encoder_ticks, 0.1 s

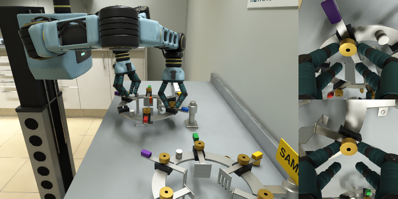R joints 101 29 -107 96 -87 90 -111, 473 -142 134, -2 -24 -97, 100 -7 0, 22, tips 19 -19 131, 19 20 131, -19 20 131, -19 -20 131. L joints 103 19 -104 131 -100 68 152, 296 -27 133, 15 -19 -97, 79 61 0, 25, tips 19 20 131, 19 -21 131, -19 -17 131, -19 20 131. Torso joints 706. Base. Camera 408 -861 452, -3 92 -39, 100 3 0
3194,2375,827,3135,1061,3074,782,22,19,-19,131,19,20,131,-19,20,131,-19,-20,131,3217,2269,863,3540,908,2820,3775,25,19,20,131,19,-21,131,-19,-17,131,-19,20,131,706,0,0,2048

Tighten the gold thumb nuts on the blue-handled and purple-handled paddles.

3197,2381,823,3154,1035,3059,678,22,19,-20,131,19,22,131,-19,15,131,-19,-15,131,3220,2250,863,3537,894,2848,3933,20,19,15,131,19,-22,131,-19,-15,131,-19,17,131,705,0,0,2048
